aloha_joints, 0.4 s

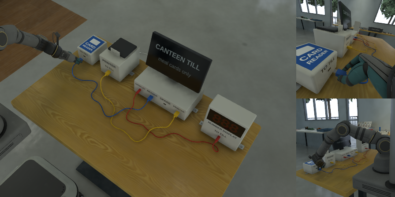R joints -26 60 -8 80 117 -48 -4, 615 54 796, 59 -3 -81, -4 -100 1, 7, tips 14 25 104, 13 51 106, 5 38 54. Torso joints 534. Base. Camera -92 -829 1913, 51 32 -80, 57 -82 4
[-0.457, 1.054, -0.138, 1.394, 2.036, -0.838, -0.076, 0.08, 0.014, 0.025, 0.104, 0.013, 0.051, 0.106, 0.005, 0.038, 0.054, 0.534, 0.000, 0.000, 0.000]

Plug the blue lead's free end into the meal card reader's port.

[-0.448, 1.067, -0.131, 1.364, 2.044, -0.851, -0.102, 0.00, 0.014, 0.034, 0.102, 0.014, 0.042, 0.103, 0.005, 0.037, 0.053, 0.534, 0.000, 0.000, 0.000]
